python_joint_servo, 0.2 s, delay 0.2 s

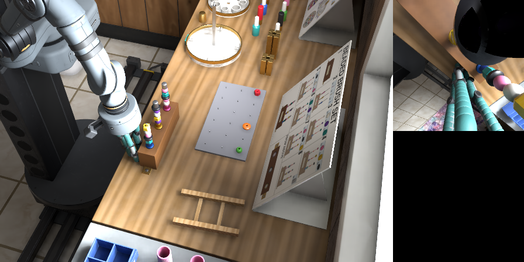R joints 87 -71 35 118 1 24 -118, 419 -245 18, 12 1 -99, 99 0 12, 19. Torso joints 672. Base. Camera 838 -956 1122, -19 59 -78, 96 29 -2
arm.servo_j([1.525, -1.244, 0.616, 2.058, 0.012, 0.419, -2.066])
arm.gripper.move(0.019)
torso.move(0.672)
base.move(0.000, 0.000, 0.000)

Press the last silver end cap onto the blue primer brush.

arm.servo_j([1.498, -1.211, 0.486, 2.059, -0.055, 0.568, -2.079])
arm.gripper.move(0.014)
